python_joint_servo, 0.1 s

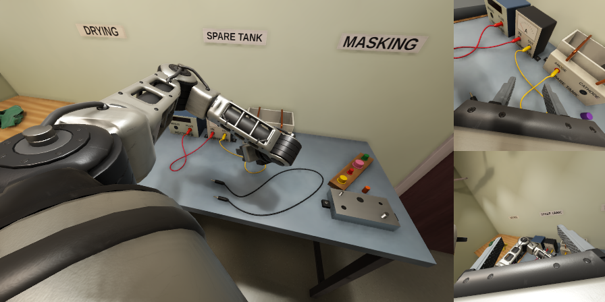R joints 94 16 -40 123 -109 61 49, 291 100 578, 27 96 -7, 95 -27 -14, 110. L joints 83 50 -110 110 41 -107 -42, 439 365 98, 24 75 -61, 95 -30 1, 56. Torso joints 435. Base. Head 50 42. Camera 94 64 495, 48 57 -67, 77 -64 0
right.servo_j([1.646, 0.287, -0.695, 2.141, -1.908, 1.058, 0.861])
right.gripper.move(0.110)
left.servo_j([1.454, 0.874, -1.921, 1.925, 0.722, -1.872, -0.734])
left.gripper.move(0.056)
torso.move(0.435)
base.move(0.000, 0.000, 0.000)
head.move(0.874, 0.734)

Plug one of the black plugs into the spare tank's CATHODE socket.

right.servo_j([1.635, 0.291, -0.698, 2.152, -1.916, 1.055, 0.864])
left.servo_j([1.463, 0.810, -1.951, 1.925, 0.876, -1.959, -0.535])
torso.move(0.439)
head.move(0.873, 0.734)
